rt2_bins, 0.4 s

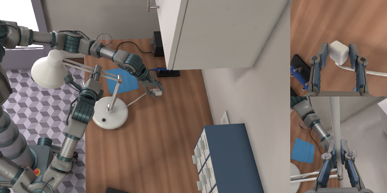R 477 67 353, 12 98 -16, 53 7 84, 7. L 741 177 59, 57 -13 -81, -69 -61 -39, 41. Base. Camera 610 -753 1463, 4 54 -84, 100 3 7

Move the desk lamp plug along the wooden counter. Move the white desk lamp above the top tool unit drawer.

0 127 131 128 127 128 128 253 127 130 128 128 128 128 167 150 113 133
